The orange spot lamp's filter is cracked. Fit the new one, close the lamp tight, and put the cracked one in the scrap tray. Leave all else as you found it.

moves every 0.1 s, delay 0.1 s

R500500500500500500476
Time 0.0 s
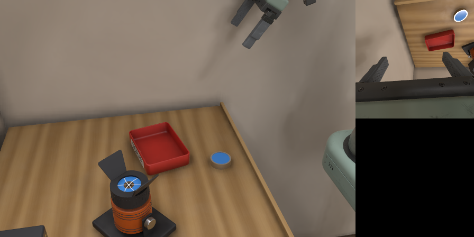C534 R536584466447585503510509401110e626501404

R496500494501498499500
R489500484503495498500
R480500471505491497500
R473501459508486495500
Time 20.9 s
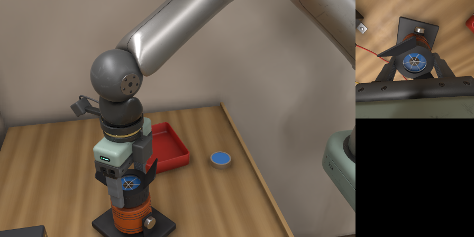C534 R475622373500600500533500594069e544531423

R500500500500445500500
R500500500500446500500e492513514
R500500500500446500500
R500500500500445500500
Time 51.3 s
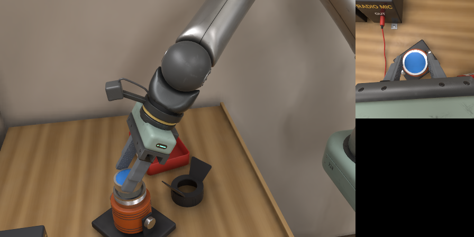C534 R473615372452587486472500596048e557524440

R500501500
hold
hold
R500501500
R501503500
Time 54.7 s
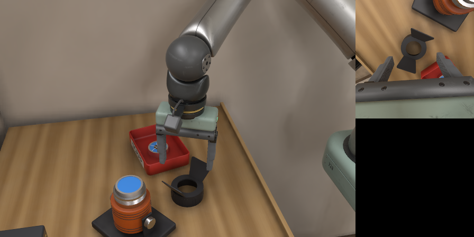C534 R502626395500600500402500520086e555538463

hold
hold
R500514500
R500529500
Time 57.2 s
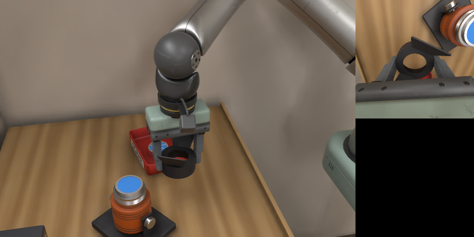C534 R496620390500600500406499466068e549544462

R459483465500459500500e466520462
R462496469501466501500e470521464
R472508477500477501500
R485511487500487501500
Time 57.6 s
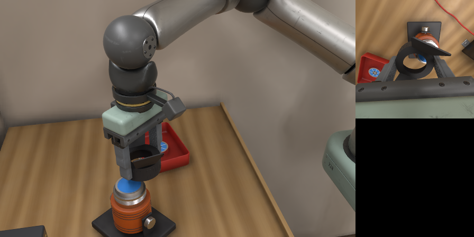C534 R479611376501600500443500418068e535553448

R494508495
R499502499
hold
hold
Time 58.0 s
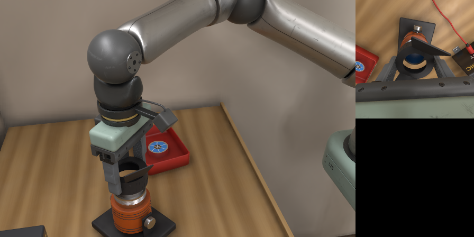C534 R475614373500600500453500412068e532556444

hold
R500504500500497500500
R500508500500493500500
R500509500500488500500
R500507500500484500500
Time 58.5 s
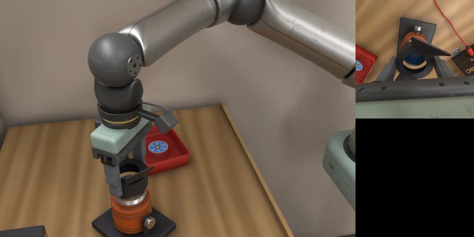C534 R475616373500600500457500410068e532557444

R500505500500483500500
R500505500500483500500e497509502
R500505500500485500500
R499505500500488500500
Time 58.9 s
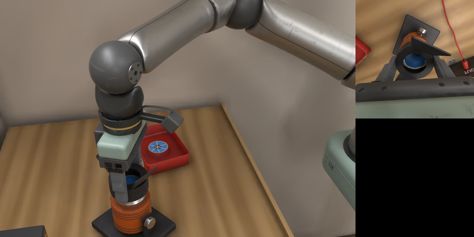C534 R475619373500600500481500402068e531560445

R500505500500493500500
R500505500
R500503500
R500501500
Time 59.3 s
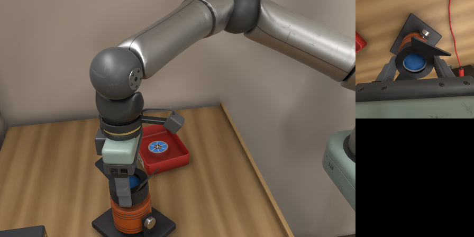C534 R475621373500600500493500400068e530562445

hold
hold
R500501500500513500500
R500501500500527500500
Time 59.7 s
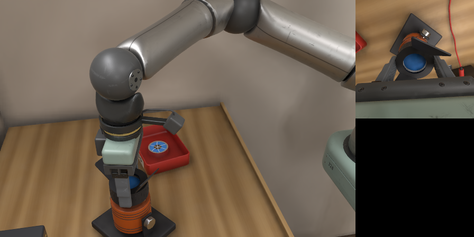C534 R475621373500600500490500400068e530562445

R500501500500538500500e503493499
R500501500500546500500
R500501500500550500500e504490498
R500501500500551500500
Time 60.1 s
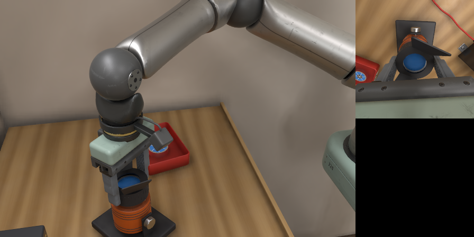C534 R475621373500600500435500424068e531558444

R500501500500551500500e505488497
R500501500500550500500
R500501501500550500500e505487495
R500501501500550500500
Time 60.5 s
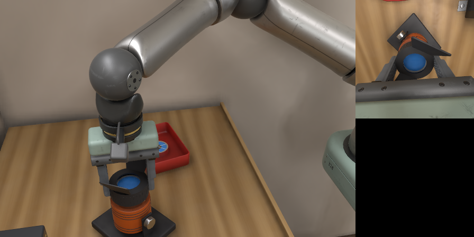C534 R475621373500600500400500492068e533552442

R500501501500550500500e506487494
R500501500500551500500
R501501500500551500500e506488493
R501501500500550500500
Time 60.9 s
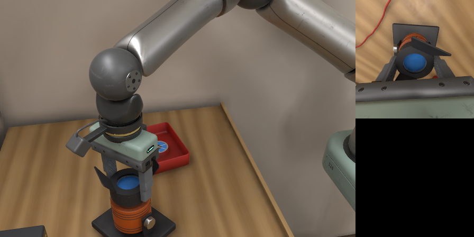C534 R475621373500600500423500564068e535546438

R501501501500550500500e506487492
R501501500500551500500
R501501500500550500500e506488490
R501501500500550500500
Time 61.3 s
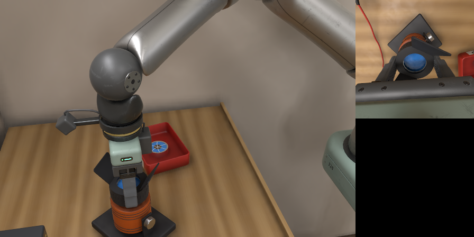C534 R475621373500600500489500599068e538541434

R501501500500550500500e506489490
R501501500500551500500
R501501500500550500500
R501501500500550500500e506490488
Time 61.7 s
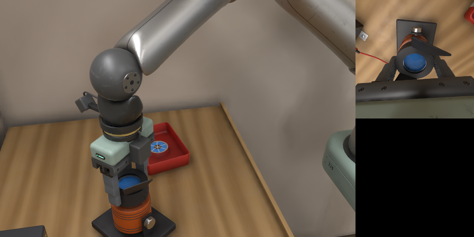C534 R475621373500600500562500579068e541536429

R501501500500550500500
R501500500500550500500
R501500500500550500500e506492488
R500500500500549500500
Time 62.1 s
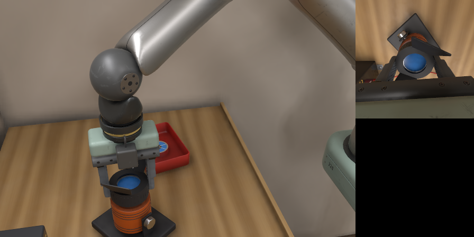C534 R475621373500600500599500514068e544531423

R500499500500542500500
R500499500500532500500
R500499500500518500500
hold
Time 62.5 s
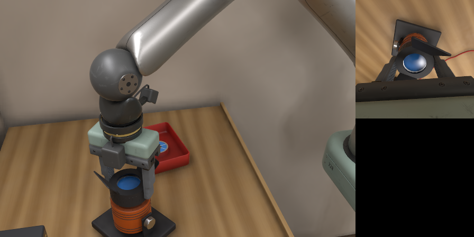C534 R475621373500600500591500458068e546528418

hold
R500499500500500500518
hold
hold
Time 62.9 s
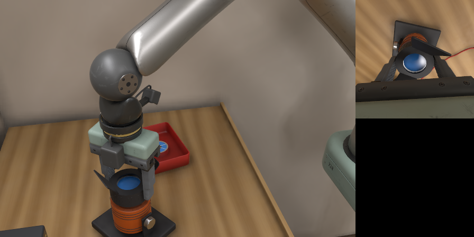C534 R475621373500600500590500456085e546528418

hold
R500498500
R500486500e503497504
R500472500500498500500
R500462500500492500500
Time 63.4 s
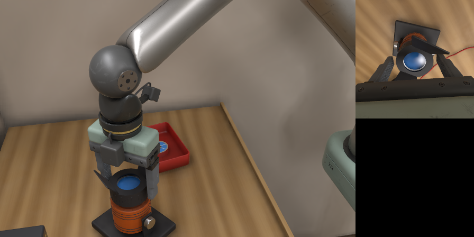C534 R475618373500600500590500456086e546527418

R500461499500484500500
R500475500500468500500
R500493501500453500500e496505513
R500501500500447500500e492509516
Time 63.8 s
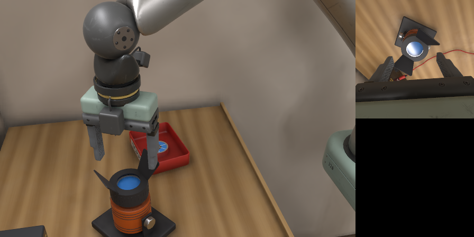C534 R475604373500600500599500483086e550524420

R500501500500445500500
R500500500500445500500
R500500500500446500500e492511513
R500500500500445500500
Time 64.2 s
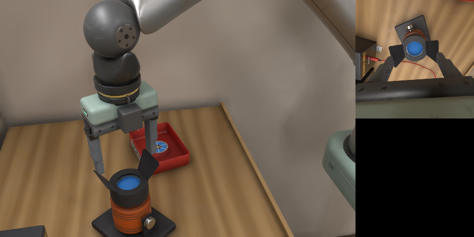C534 R475604373499600500579501561086e547528426

R500501500500445500500e491512513
R500500500501446500500
R500500500501446500500e491513511
R500500500500445500500
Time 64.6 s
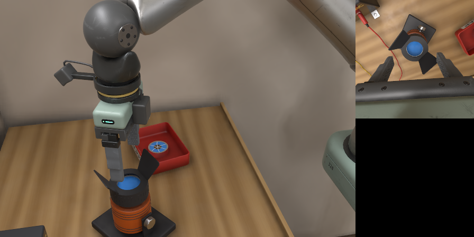C534 R475604373500600500508500600086e544533431

R500501501500445500500
R500501500500446500500e491515510
R500500499500446500500
R499500500500445500500
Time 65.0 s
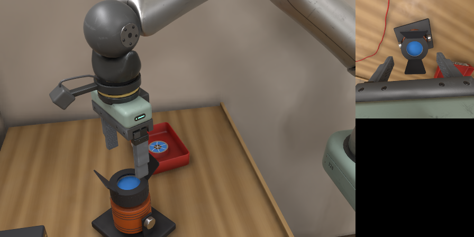C534 R475604373500600500431500573086e540539436

R501500500501445500500e492515507
R500500500500446500500
R500501500500445500500e492515507
R500500500500445500500
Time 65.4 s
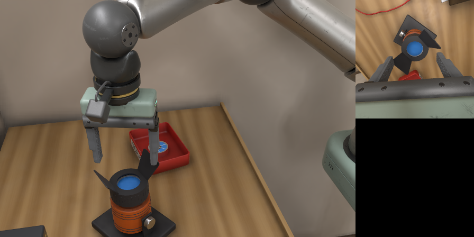C534 R475604373500600500400500498086e537545440

R500500500500445500500e493515505
R500500500500445501500
R500500500500446501500e494514504
R500500499500446500500
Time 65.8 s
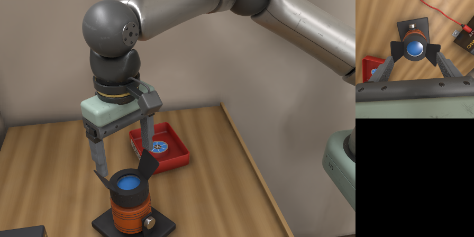C534 R475604373500600500435499424086e534551442

R500503500501448500500e494514502
R500516500500458500500
R500530500500472500500
R500534500500486500500
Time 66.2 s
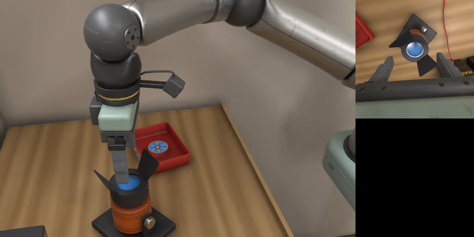C534 R475607373500600500504500400086e531558444

R500531500e495516505
R499522500e496513503
R500513500
R501505500
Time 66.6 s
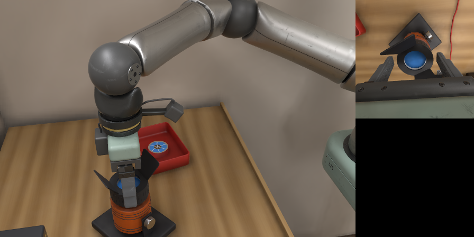C534 R475620373500600500517500401086e529565446

hold
hold
hold
R500500500500500500460
R500500500500500500460
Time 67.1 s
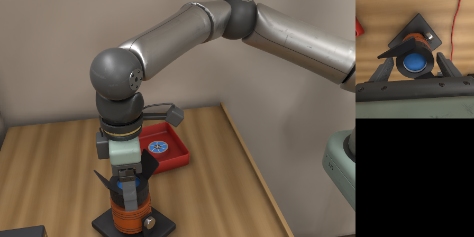C534 R475621373500600500516500401086e529565446

R500500500500500500460
R500500500500500500490
R500500500500507500490
R500500500500519500490
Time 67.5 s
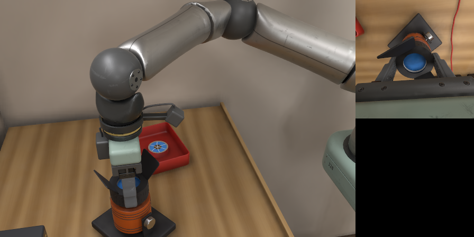C534 R475621373500600500516500401069e529565446

R500500500500531500500e502494499
R500500501500542500500
R500500501500548500500e503490498
R500500501500549500500
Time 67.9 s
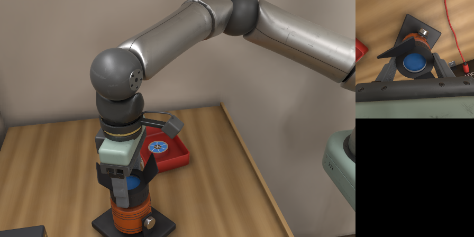C534 R475621373500600500472500404069e530562445

R500500500500550500500e503490497
R500500501500550500500
R500500501500549500500
R500500501500549500500e504488496
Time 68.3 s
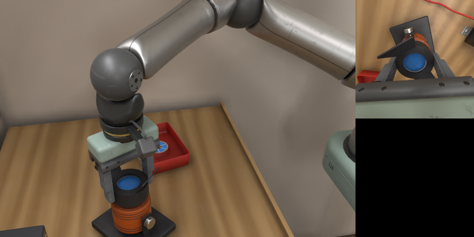C534 R475621373500600500414500449069e531557444

R500500501500550500500
R500500501500550500500e505488495
R500500501500550500500
R500500501500549500500e505488494
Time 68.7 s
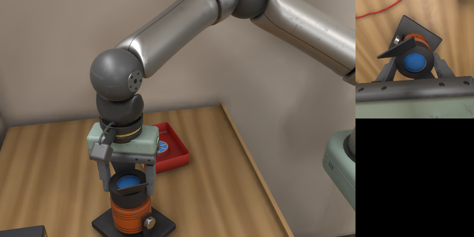C534 R475621373500600500403500523069e533552442

R500500501500549500500
R500500501499550500500
R500500501499550500500e505488493
R500500501500550500500
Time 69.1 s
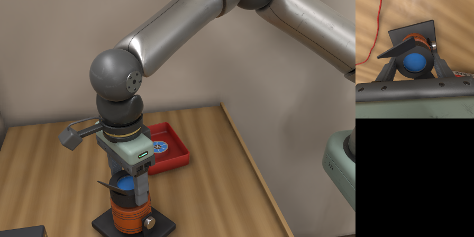C534 R475621373500600500445500583069e536546438

R500500500500549500500e505488492
R500500500499549500500
R500500500499550500500
R500500500499550500500e507489490
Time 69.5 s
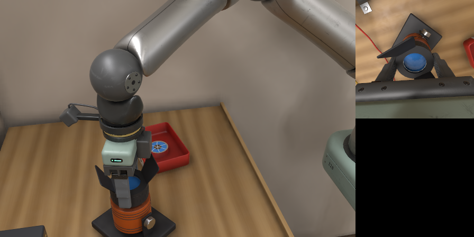C534 R475621373500600500517500599069e538540434

R500500500499549500500
R500500500499549500500e506490490
R500500500499545500500
R500500500500537500500
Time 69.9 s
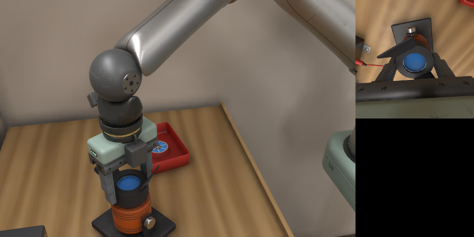C534 R475621373500600500580500560069e541536429

R500500500500525500500e503495496
R500499500500511501500
hold
hold
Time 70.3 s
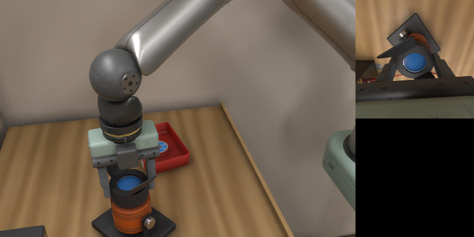C534 R475621373500600500597500525069e542533426

R500499500500500500517
hold
R500500500
hold
